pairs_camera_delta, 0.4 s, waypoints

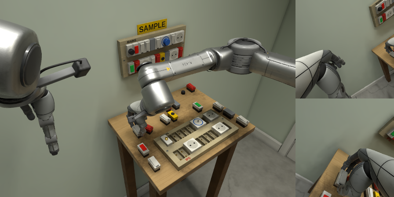R -37 112 744, 2 80 60, -51 -51 69, 40, tips 14 23 134, 26 79 136, 7 79 135, -11 44 67. L -203 60 413, 3 80 60, 56 49 -67, 104, tips 9 10 133, 25 -112 135, 6 -113 135, -11 -113 131. Base. Camera 605, -2 -80 -60

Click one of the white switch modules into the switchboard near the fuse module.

R: position x=+100 y=-16 z=-11 rotation rx=-0.3 ry=-1.3 rz=-1.4 grip=-15 thumb thumb_x=+3 thumb_y=+33 thumb_z=-11 index index_x=-1 index_y=-19 index_z=-5 middle middle_x=+0 middle_y=-18 middle_z=-6 ring ring_x=+0 ring_y=+1 ring_z=-5 | L: position x=+1 y=-1 z=+0 rotation rx=+0.0 ry=-0.1 rz=+0.1 | base forward=+0 left=+0 turn_left=+0.0
